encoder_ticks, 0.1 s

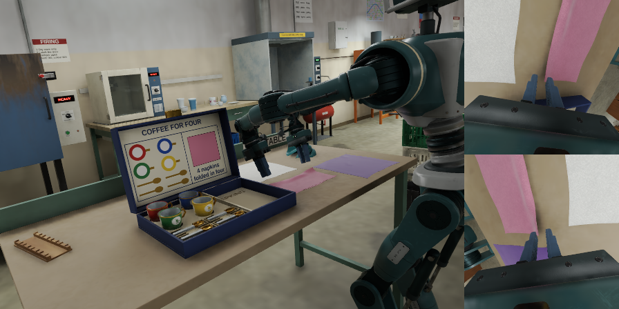R joints 82 0 -112 43 -59 81 -49, 496 -7 49, -38 12 -92, 92 -4 -38, 18. L joints 76 28 -95 54 -79 92 -66, 510 226 49, -38 -8 -92, -92 4 38, 18. Torso joints 421. Base. Camera -376 1125 449, 75 -62 -24, -66 -75 -10
2980,2047,770,2542,1381,2973,1495,18,2915,2365,966,2662,1152,3092,1297,18,421,0,0,2048

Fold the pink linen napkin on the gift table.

2987,2064,768,2574,1377,2961,1506,50,2917,2368,964,2674,1150,3094,1295,55,421,0,0,2048
